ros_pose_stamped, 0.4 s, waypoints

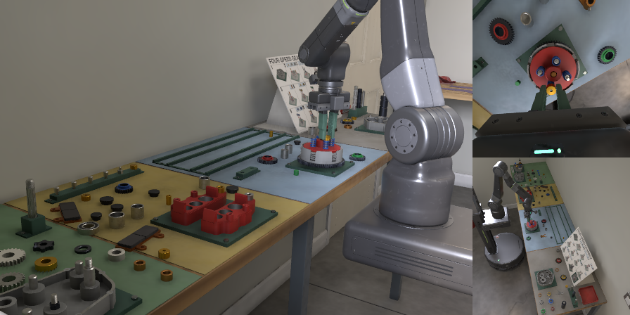R 373 -238 952, -1 0 -100, -49 -87 0, 19. Base. Camera -184 1099 1283, 52 -81 -27, -84 -55 3
pose: {position: {x: 0.3728, y: -0.2377, z: 0.9516}, orientation: {x: 0.968, y: -0.251, z: -0.004, w: 0.000}}
gripper: {position: 0.0187}
base: {forward: 0.0000, left: 0.0000, turn_left: 0.000}

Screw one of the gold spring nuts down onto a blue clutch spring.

pose: {position: {x: 0.3736, y: -0.2374, z: 0.9513}, orientation: {x: 0.741, y: -0.672, z: -0.003, w: 0.003}}
gripper: {position: 0.0000}
base: {forward: 0.0000, left: -0.0002, turn_left: 0.000}
